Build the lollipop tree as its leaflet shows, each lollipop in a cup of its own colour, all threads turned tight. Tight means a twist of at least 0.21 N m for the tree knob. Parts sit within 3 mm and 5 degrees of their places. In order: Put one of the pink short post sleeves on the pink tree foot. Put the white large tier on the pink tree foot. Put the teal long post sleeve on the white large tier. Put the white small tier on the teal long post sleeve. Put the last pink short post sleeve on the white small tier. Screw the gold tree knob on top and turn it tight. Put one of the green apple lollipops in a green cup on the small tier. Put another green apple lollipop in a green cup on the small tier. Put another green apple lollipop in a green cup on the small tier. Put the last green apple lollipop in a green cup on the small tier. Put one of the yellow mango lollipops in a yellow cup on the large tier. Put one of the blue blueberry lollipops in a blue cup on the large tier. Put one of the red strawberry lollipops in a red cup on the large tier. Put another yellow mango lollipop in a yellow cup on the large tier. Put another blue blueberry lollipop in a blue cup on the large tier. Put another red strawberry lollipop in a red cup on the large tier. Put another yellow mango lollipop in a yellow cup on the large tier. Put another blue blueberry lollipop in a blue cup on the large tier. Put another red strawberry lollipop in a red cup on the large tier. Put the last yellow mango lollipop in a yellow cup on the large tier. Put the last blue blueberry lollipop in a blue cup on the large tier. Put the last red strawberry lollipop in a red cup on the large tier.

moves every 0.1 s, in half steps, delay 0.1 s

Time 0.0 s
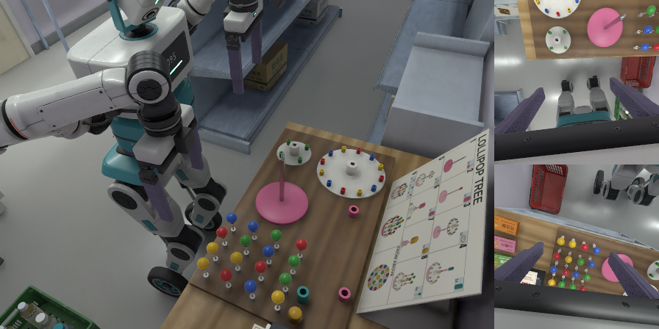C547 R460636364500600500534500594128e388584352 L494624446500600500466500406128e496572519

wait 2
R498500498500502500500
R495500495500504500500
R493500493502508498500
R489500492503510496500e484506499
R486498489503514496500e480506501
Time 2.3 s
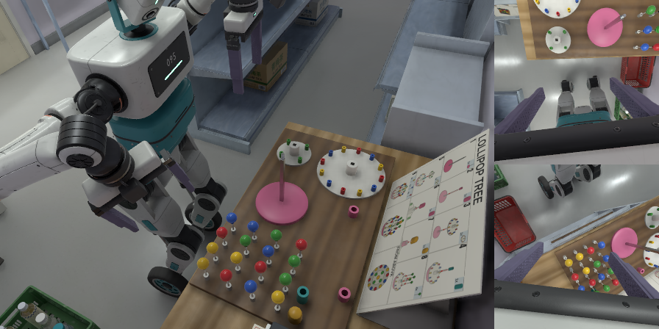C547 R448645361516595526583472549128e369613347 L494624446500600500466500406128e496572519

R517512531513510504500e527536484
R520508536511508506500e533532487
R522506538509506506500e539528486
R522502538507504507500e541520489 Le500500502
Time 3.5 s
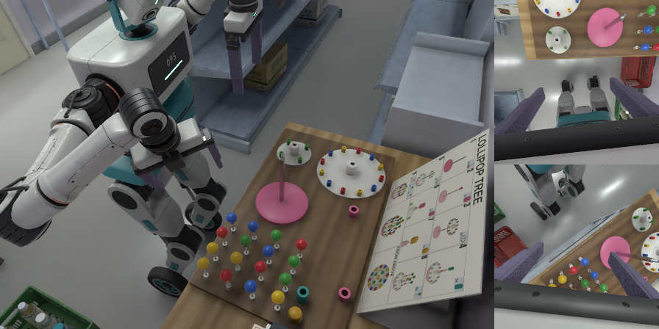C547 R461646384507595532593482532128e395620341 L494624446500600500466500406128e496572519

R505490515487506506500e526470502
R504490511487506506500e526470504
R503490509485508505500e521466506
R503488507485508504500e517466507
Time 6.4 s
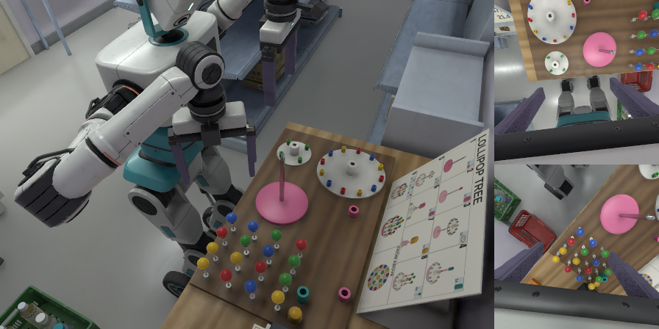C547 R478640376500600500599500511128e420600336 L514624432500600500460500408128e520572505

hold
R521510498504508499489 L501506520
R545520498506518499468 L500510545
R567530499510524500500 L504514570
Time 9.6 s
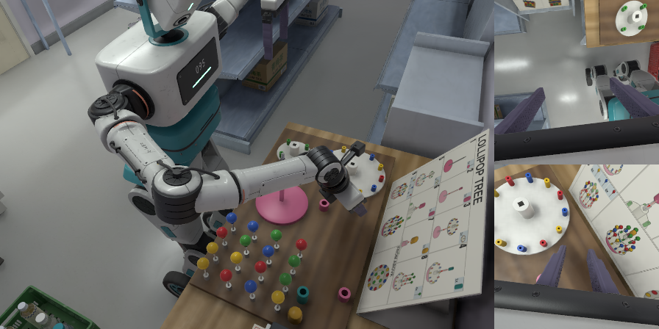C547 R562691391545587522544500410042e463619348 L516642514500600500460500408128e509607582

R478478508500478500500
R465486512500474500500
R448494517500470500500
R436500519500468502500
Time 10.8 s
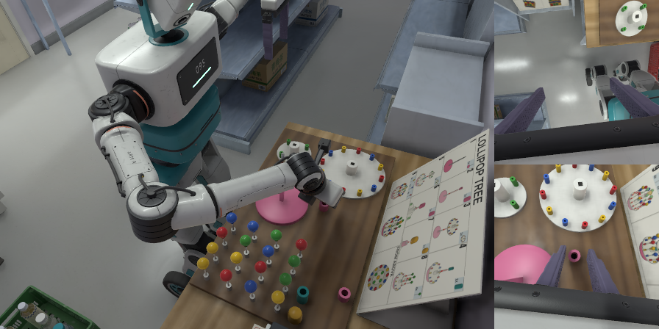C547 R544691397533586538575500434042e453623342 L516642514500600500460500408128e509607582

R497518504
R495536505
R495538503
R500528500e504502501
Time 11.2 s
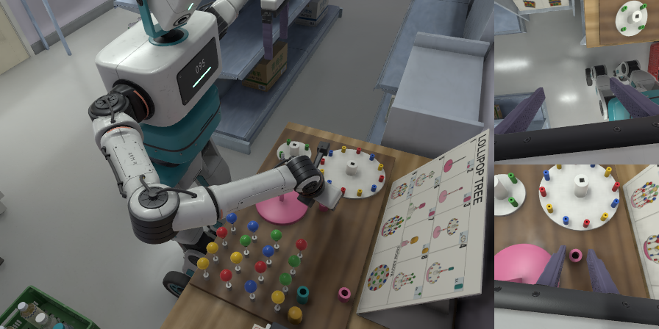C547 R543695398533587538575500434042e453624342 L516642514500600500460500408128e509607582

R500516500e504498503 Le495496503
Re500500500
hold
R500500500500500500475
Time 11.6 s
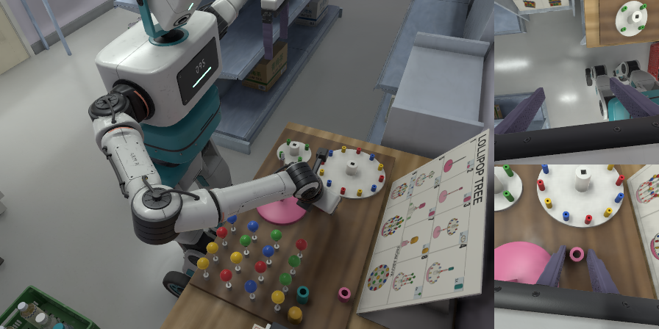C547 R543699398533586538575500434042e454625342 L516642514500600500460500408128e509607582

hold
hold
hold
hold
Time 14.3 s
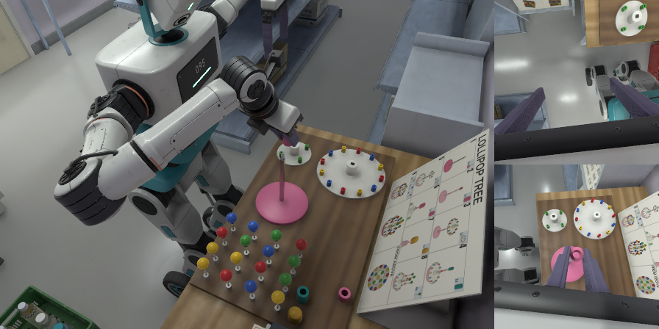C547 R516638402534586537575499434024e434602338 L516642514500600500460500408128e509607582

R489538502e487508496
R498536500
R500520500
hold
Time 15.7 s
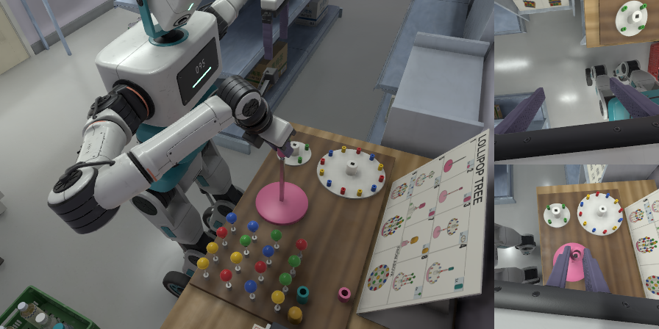C547 R514649403533586538575500434024e431606336 L516642514500600500460500408128e509607582

R500528500
R500530500
R500534500
R500552500
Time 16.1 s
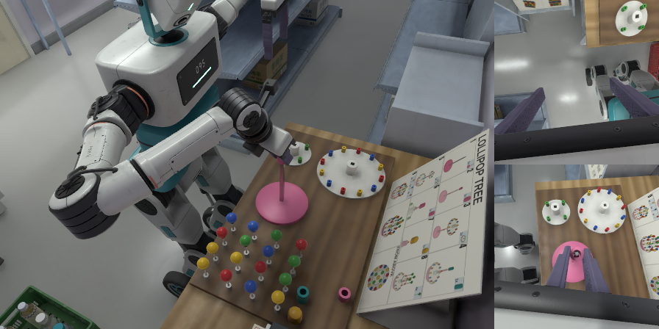C547 R514655403533586538575500434024e430608335 L516642514500600500460500408128e509607582

R500574500
R500588500
R500592500e499526496
R498592500
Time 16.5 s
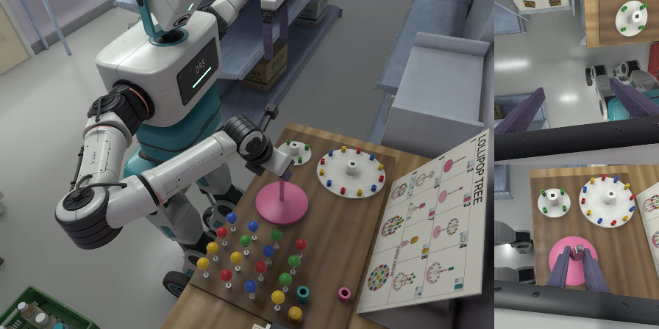C547 R514670403533586538575500434024e430614334 L516642514500600500460500408128e509607582

R500588500
R500572500
R500554500
R500536500
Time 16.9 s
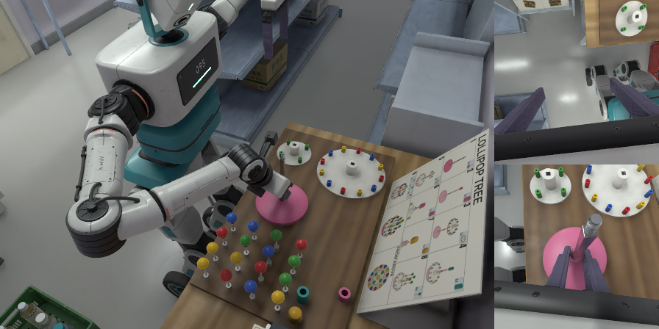C547 R514690403533586538575500434024e431620334 L516642514500600500460500408128e509607582

R500524498
R500512498
hold
hold
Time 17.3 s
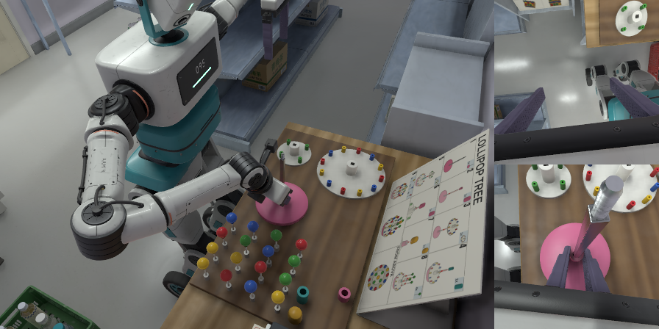C547 R514694403533586538575500434024e432622334 L516642514500600500460500408128e509607582

R500500500500500500518
hold
hold
hold
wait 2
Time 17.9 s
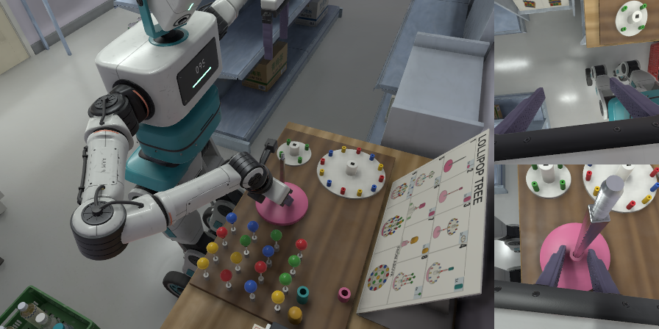C547 R514694403533586538575500434042e432622334 L516642514500600500460500408128e509607582

R495490495
R484474485
R476454474
R472438465
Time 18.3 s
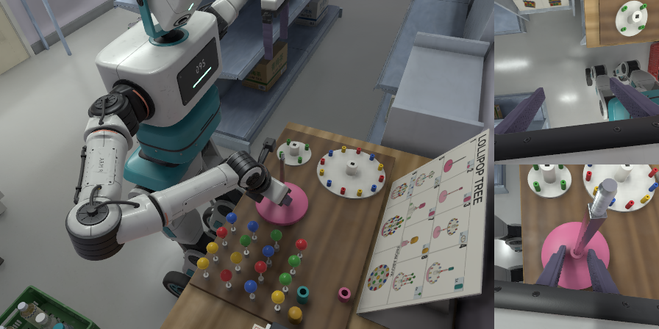C547 R513692401533586538575500434042e429622333 L516643514500600500460500408128e509607582

R477434468500502502500
R494434477497504504500e482474499
R517444472497506504500e508472503
R540462456497508504500
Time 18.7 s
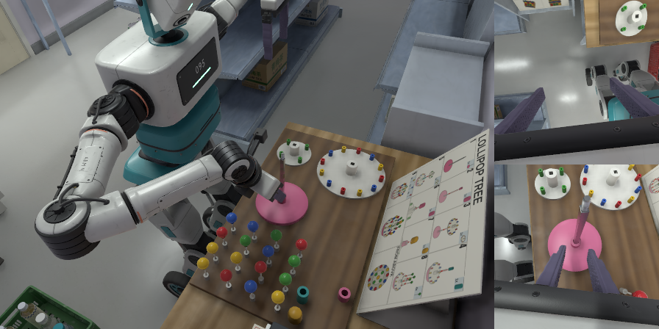C547 R508677394534587537574500433042e420618333 L516642514500600500460500408128e509607582

R557480455497510504500
R570490472497508504500
R577496499495508503500
R585496527496510501500
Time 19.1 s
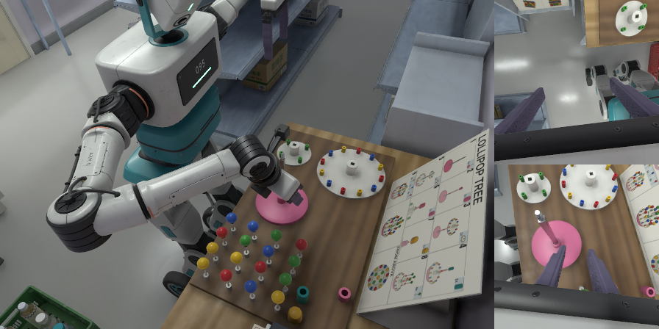C547 R518672386533588533570501428042e429614334 L516642514500600500460500408128e509607582

R585494547496512501500
R581494561495514503500e594472543
R576494568495514503500e592468553
R571494571495514503500
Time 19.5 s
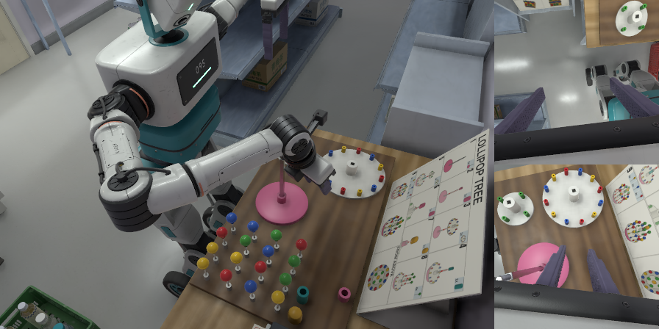C547 R538671395533590528563501422042e450610341 L516642514500600500460500408128e509607582

R569494573497514504500
R568492575498512502500
R564496576498510502500
R562500576498510502500
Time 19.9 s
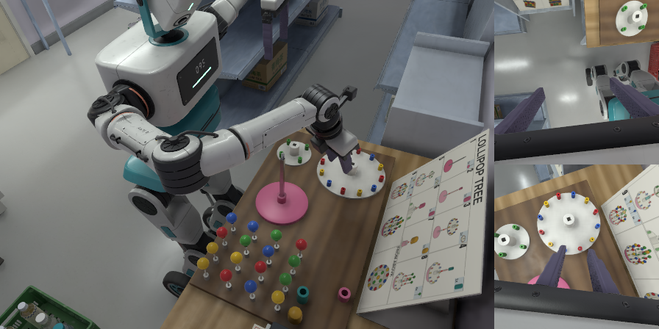C547 R554669411532592522555501417042e469606356 L516642514500600500460500408128e509607582

R555510568498510502500
R545526555498510502500
R530548536498510502500
R517568519498510500500
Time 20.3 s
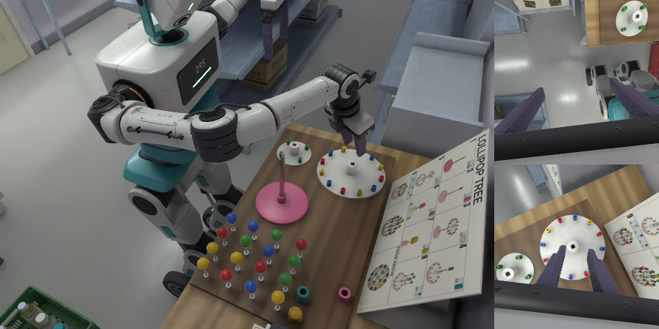C547 R566672426530594518549501413042e482607373 L516643514500600500460500408128e509607582

R509568508498508500500
R504552503
R500530500
R500512500
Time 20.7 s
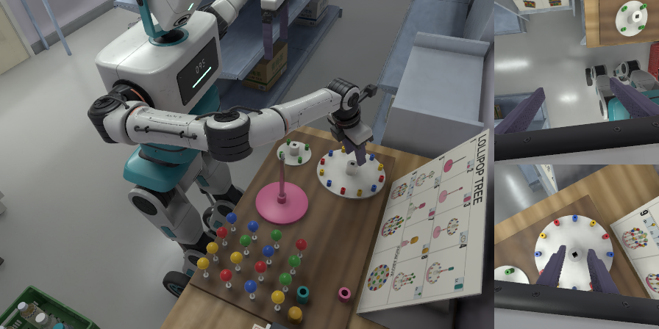C547 R569685429530594515544500410042e486613377 L516642514500600500460500408128e509607582

R500502500
hold
hold
R500514502
R497530504
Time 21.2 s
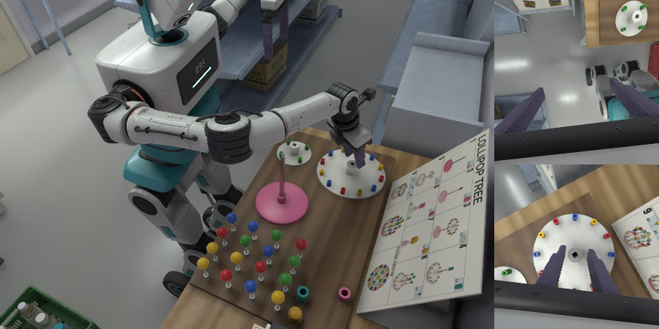C547 R569687429531594515544500410042e486613377 L516642514500600500460500408128e509607582

R497538504
R500538500
R500532500
R500522500
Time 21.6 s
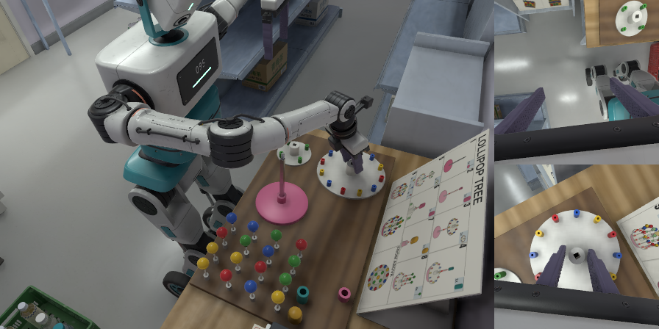C547 R568694429531594515544500410042e486617377 L516642514500600500460500408128e509607582

hold
R500502500
R500500500500500500479
hold
hold
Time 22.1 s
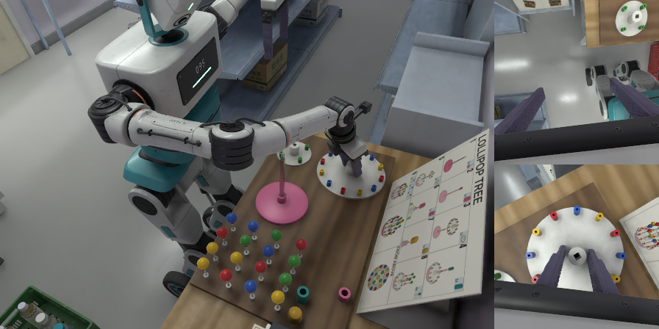C547 R568697429531594515544500410042e487619377 L516642514500600500460500408128e509607582

hold
hold
hold
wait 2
R500478500
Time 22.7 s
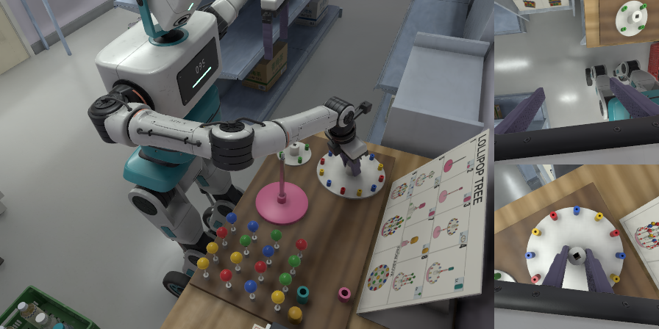C547 R568697429531594515544500410031e487619377 L516642514500600500460500408128e509607582

R500454500
R498426498e492456497
R490406496
R481398491
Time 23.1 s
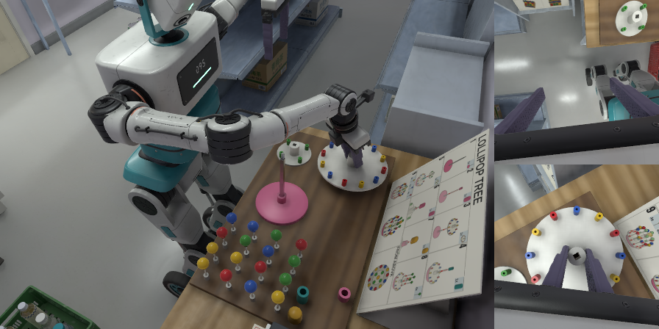C547 R568685429531594515544500410031e486613377 L516643514500600500460500408128e509607582

R472400485
R463404481
R455408478
R448414473
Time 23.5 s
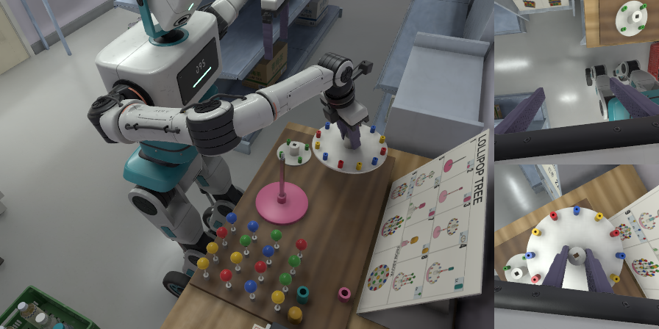C547 R561664425531594515544500410031e480602372 L516643514500600500460500408128e509607582

R442418470
R436424469
R433430466
R427436463e440470459
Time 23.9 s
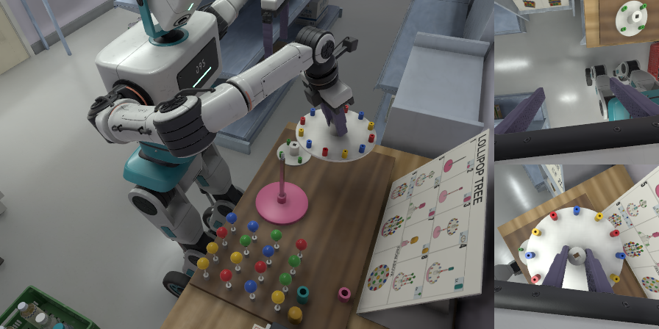C547 R547646419531594515544500410031e470593363 L516643514500600500460500408128e509607582

R422442460e434474458
R416454457e431486456
R414466457e429496455
R418484459e430504457
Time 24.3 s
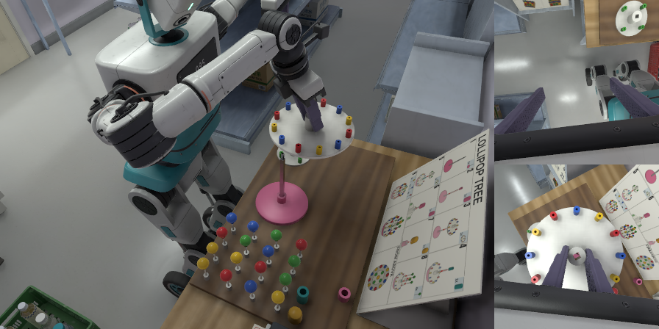C547 R530634410531594515544500410031e455588353 L516643514500600500460500408128e509607582

R427502463
R448528473
R470546485
R487550494
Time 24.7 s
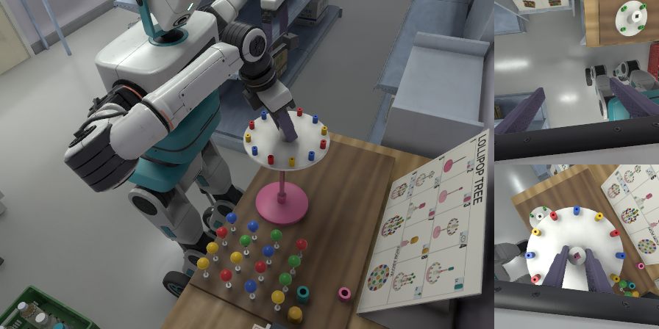C547 R516637403531594515544500410031e441591345 L516642514500600500460500408128e509607582

R496538497
R500520500
R500506500
hold
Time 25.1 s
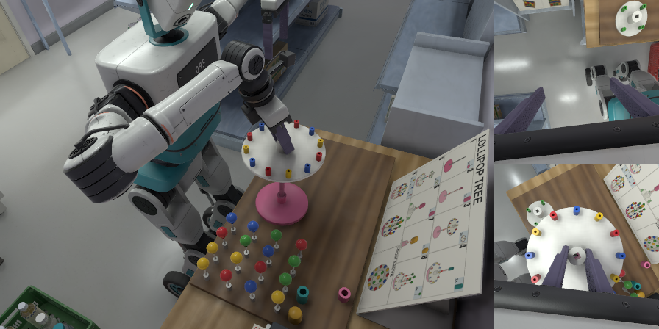C547 R515644402531594515544500410031e440594342 L516642514500600500460500408128e509607582

hold
R498502500
R498506500
hold
R500502500
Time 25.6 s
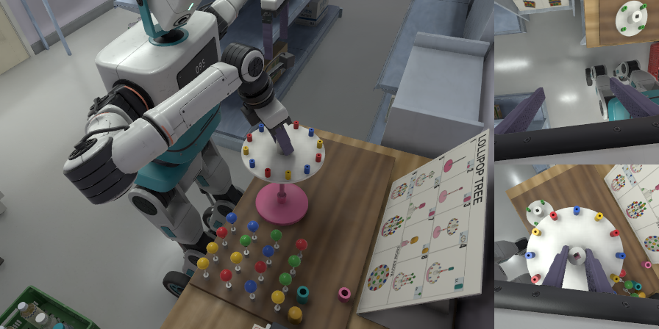C547 R515645402531594515544500410031e439595342 L516642514500600500460500408128e509607582

R500510500
R500522500
R500528500
R498530500
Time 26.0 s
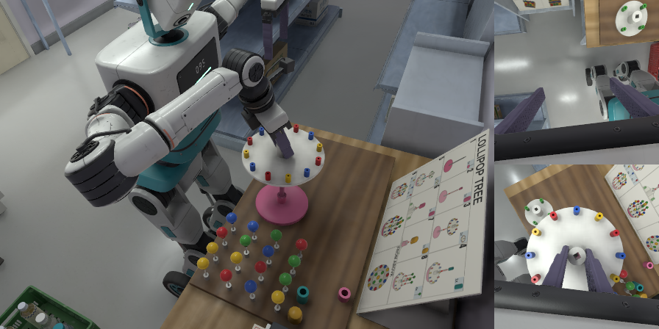C547 R515649402531594515544500410031e440596342 L516642514500600500460500408128e509607582

R498532500
R500538500e499510496
R500562500e501518494
R500584502e504530490
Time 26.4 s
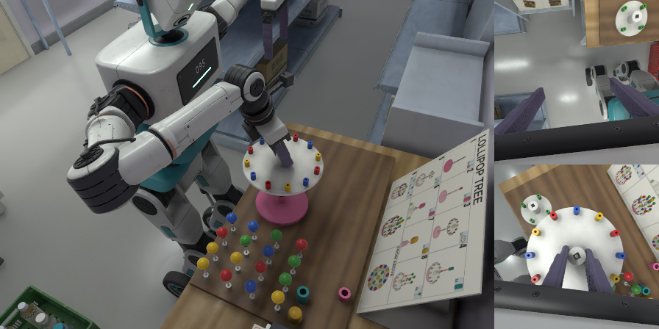C547 R515657402531594515544500410031e440599341 L516643514500600500460500408128e509607582

R500594500e508536491
R500594500e511536494
R498580500e511534496
R498560500e507524497
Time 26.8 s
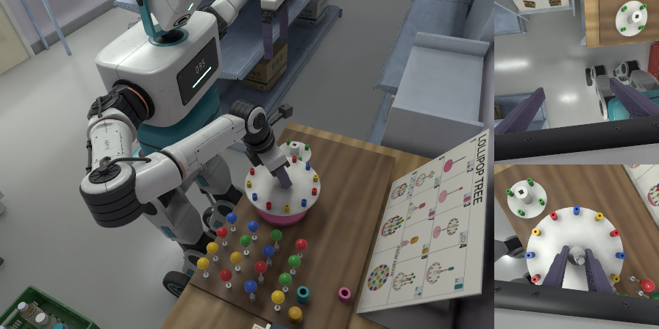C547 R515679402531594515544500410031e442606339 L516642514500600500460500408128e509607582

R498540500
R498524502
R500510502
hold
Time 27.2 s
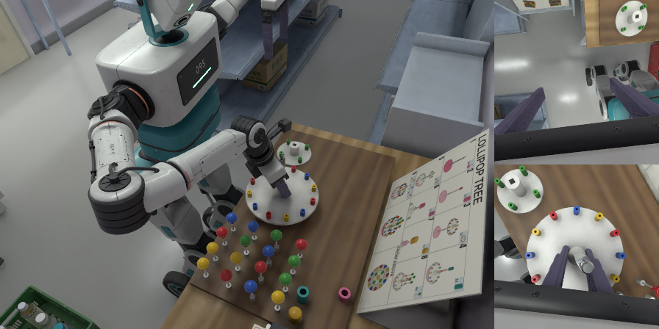C547 R515687402531594515544500410031e443610338 L516642514500600500460500408128e509607582

hold
R500500500502500500511
hold
R498500500500500500500
hold
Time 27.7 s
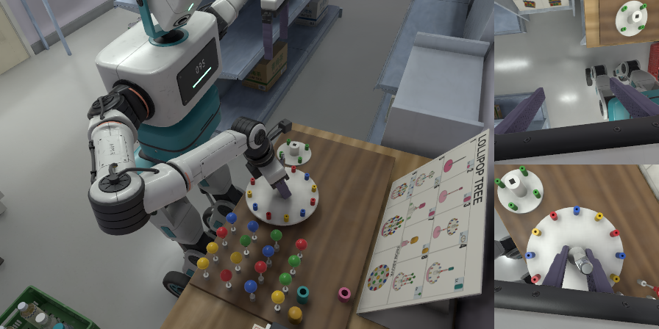C547 R515687402531594516544501410031e443611338 L516642514500600500460500408128e509607582

hold
hold
R498498498
R489482494
R476464488
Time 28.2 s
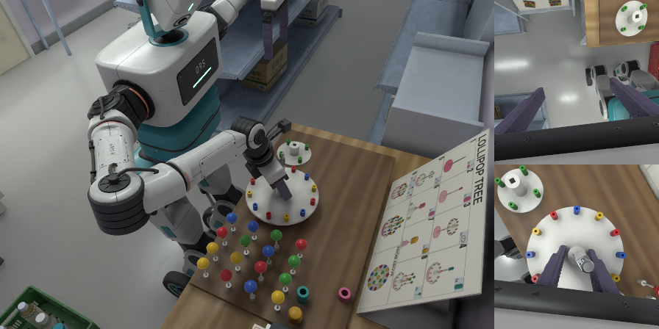C547 R514687402531594516544500410042e442611338 L516643514500600500460500408128e509607582

R467452482
R463448477
R477462468499506504500
R496482453499514508496
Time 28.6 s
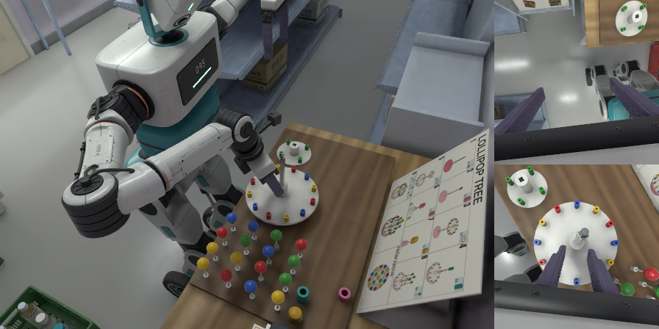C547 R508677399531594516544500410042e433609336 L516642514500600500460500408128e509607582

R512494431496522510500e486494498
R521498414496528511494e496492501
R522498406496530513500
R522500406496532513500
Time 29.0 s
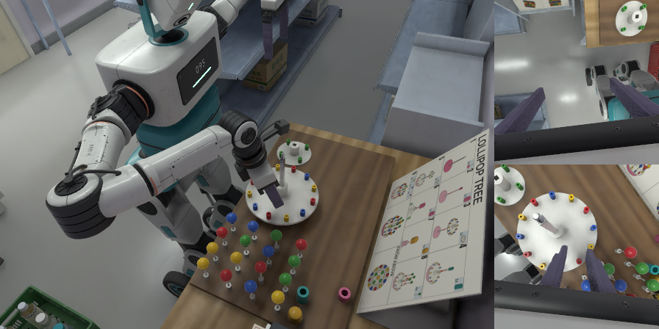C547 R509674384527596509529501404036e429608335 L516642514500600500460500408128e509607582

R522500406496532513500
R522500406496530511500
R525500405498530512500
R525500403500530512500
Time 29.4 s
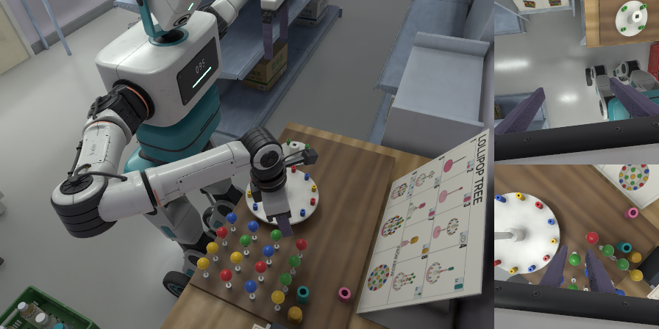C547 R514674363518598502506501400036e431608336 L516643514500600500460500408128e509607582

R523500402500530512500e533492510
R522502408498530512500
R519508426498528510500
R513520447498526510500
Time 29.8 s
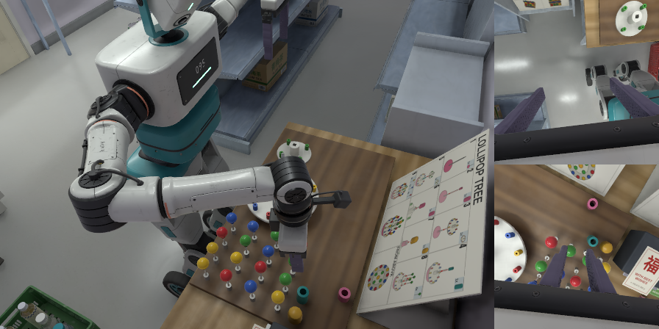C547 R519674342508600500482502402036e438607338 L516642514500600500460500408128e509607582

R508538465500524510500
R503554480501522508500
R501552492499514504500
R500538498
